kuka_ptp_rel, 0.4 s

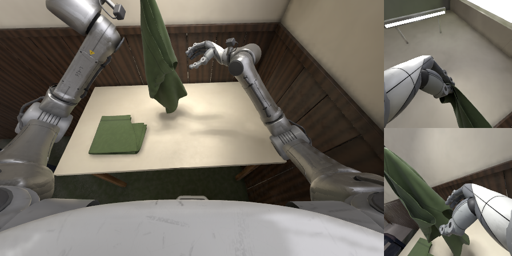R joints 39 24 -23 107 55 -53 60, 693 11 423, -7 90 -44, 98 14 13, 59, tips 12 14 134, 25 89 135, 6 88 135, -11 89 132. L joints 47 44 -23 118 2 -41 54, 720 166 679, 87 -35 -35, -32 13 -94, 0, tips 17 -41 135, 25 -53 135, 9 -55 137, -11 -52 132. Torso joints 857. Base. Camera 127 1 762, 54 0 -84, 1 -100 0

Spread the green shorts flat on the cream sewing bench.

R: PTP_REL {A1 0.25, A2 -2.46, A3 1.32, A4 -3.26, A5 6.49, A6 1.46, A7 1.07}
R: GRIP(59.0)
